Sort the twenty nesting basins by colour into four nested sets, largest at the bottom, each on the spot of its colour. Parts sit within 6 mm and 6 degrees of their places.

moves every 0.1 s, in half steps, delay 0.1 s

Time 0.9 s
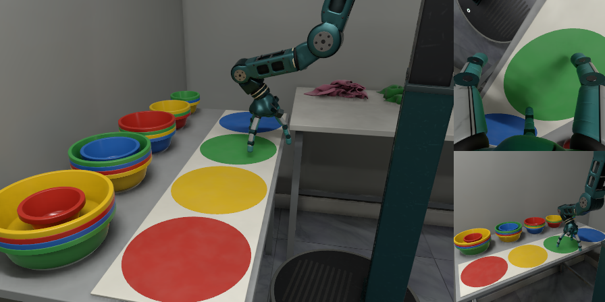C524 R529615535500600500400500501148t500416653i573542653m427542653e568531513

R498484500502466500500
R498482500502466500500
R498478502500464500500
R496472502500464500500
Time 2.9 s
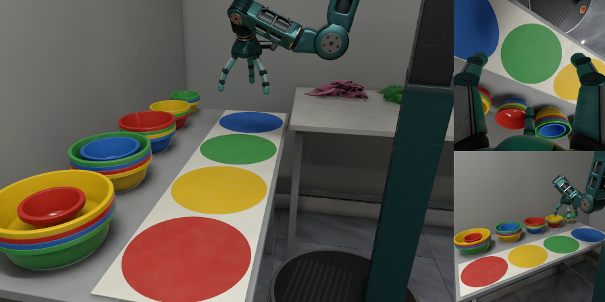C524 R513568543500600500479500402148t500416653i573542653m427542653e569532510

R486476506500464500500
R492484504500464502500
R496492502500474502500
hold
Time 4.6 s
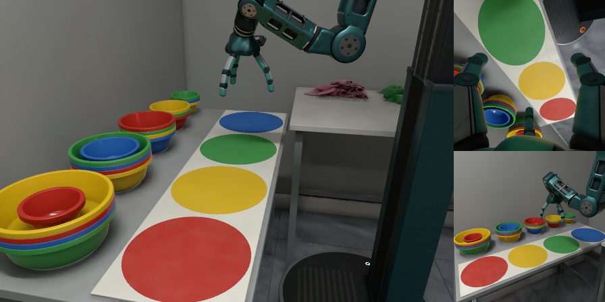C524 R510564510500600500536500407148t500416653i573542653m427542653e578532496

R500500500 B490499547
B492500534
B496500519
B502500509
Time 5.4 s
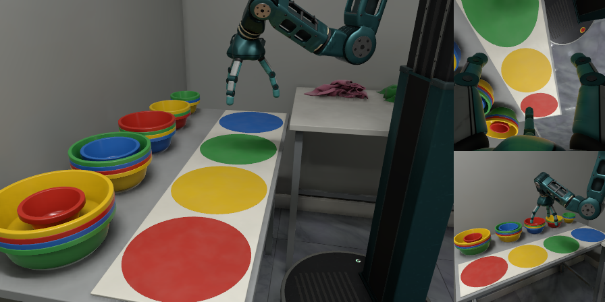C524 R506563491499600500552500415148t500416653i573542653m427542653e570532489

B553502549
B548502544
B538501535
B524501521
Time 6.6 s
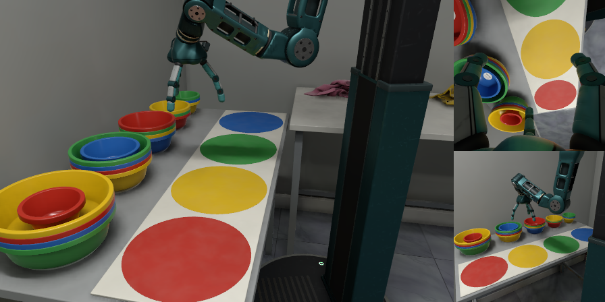C524 R470564489500600500550500413148t500416653i573542653m427542653e538532488

R506498504 B520499435
B517499442
B514499453
B510500468
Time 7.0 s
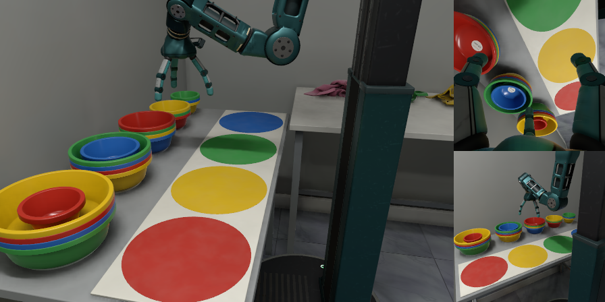C524 R464564510500600500532500405148t500416653i573542653m427542653e530532495

R500500496 B505500484
hold
hold
hold
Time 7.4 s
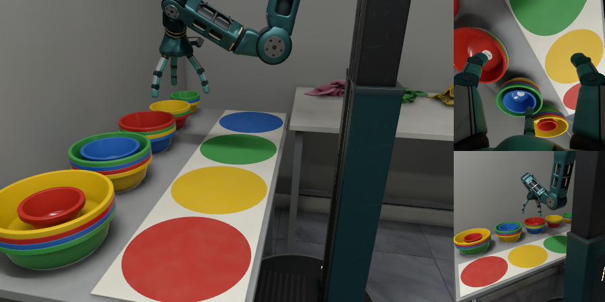C524 R463564514500600500528500404148t500416653i573542653m427542653e529532496

hold
hold
R498502500
R500510500e500510500
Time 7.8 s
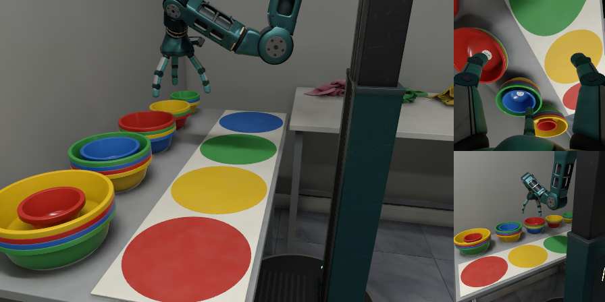C524 R463564514500600500528500404148t500416653i573542653m427542653e529532496

R502526500e500526500
R502540500e502538500
R500550500e504542500
R498548500e502542500
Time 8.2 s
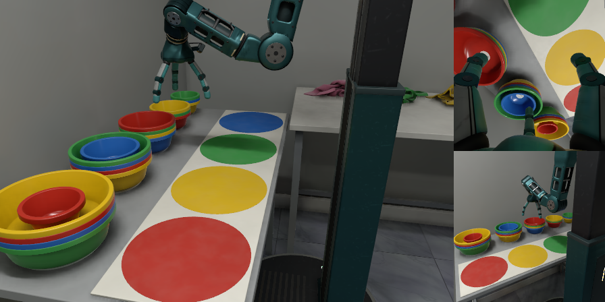C524 R463569514500600500528500404148t500416653i573542653m427542653e529537496

R500542500e500542500
R500540500e500542500
R502540500e500542500
R500536500e498540500
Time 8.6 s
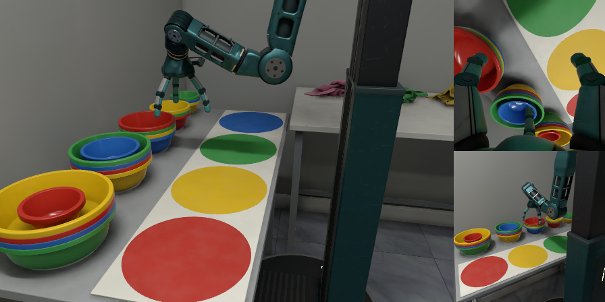C524 R463580514500600500528500404148t500416653i573542653m427542653e530546496

R500524500e494536500
hold
R500502500
hold
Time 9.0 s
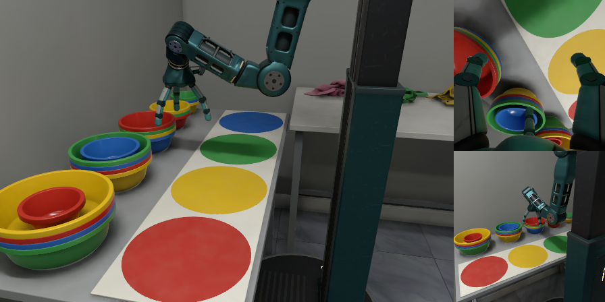C524 R463585514500600500528500404148t500416653i573542653m427542653e529553496

hold
hold
Rt500499500
Rt500494497i505503497m495503497
Rt500486491i513507492m487507492
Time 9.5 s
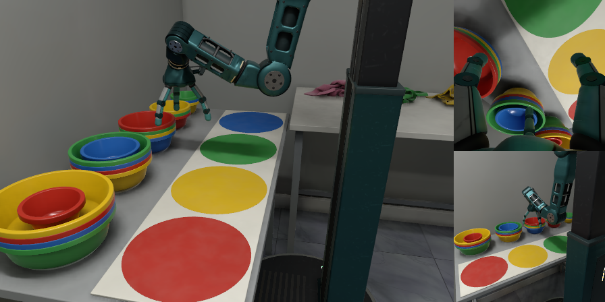C524 R463585514500600500528500404148t500415652i573542652m427542652e529553496

Rt500481487i518510488m482510488
Rt500481486i517510487m483510487
hold
Rt500496495
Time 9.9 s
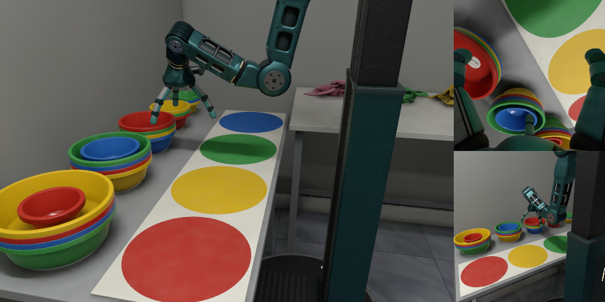C524 R463585514500600500528500404148t500393638i591553640m409553640e529553496

Rt500500499
hold
R494500496t500507506i496498502m504498502
R476500485t500512510i491495506m509495506
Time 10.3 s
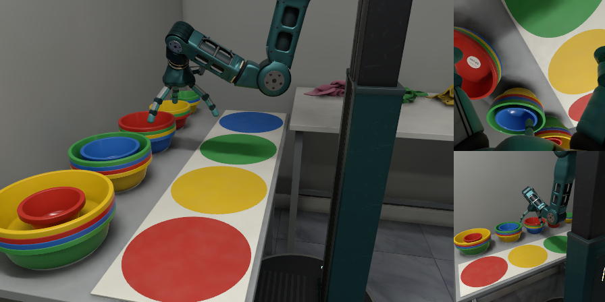C524 R463585514500600500528500404148t500393637i593554638m407554638e529553496

R455500471t500512509i489494508m511494508
R437500460t500511508i490494508m510494508
R425500450t500502502i495497504m505497504
R420500446t500501501i495497503m505497503
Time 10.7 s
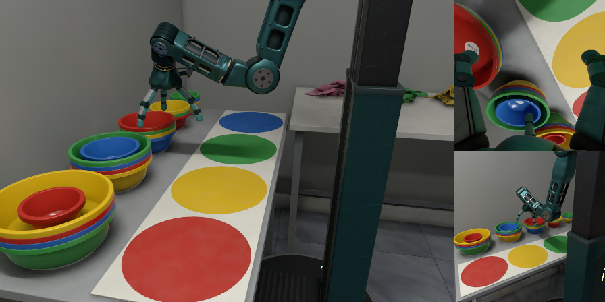C524 R450585505500600500528500404148t500406647i582547647m418547647e517550493

R418500446t500502501
R418500446t500500499
R420500446t500508503i487493506m513493506
R421504448t500502502i500500501m500500501
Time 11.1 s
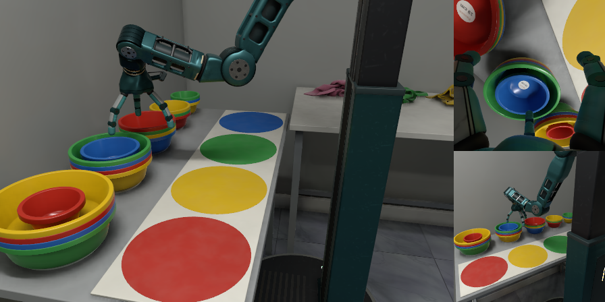C524 R432585493501600500528500404148t500408647i576544649m424544649e500542487

R427510452t500507503i492496503m508496503
R441516460t500498500i505503498m495503498
R455520469
R474520483
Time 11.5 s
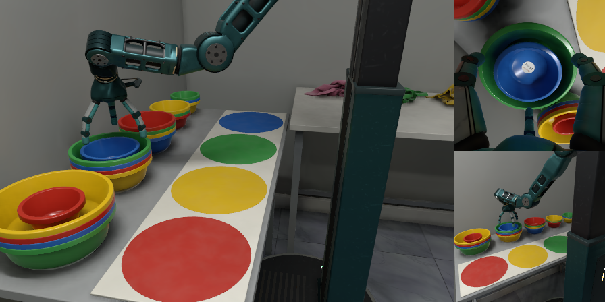C524 R418589484501600500528500404148t500410650i576544650m424544650e487532482

R488518492
R494510496
hold
hold
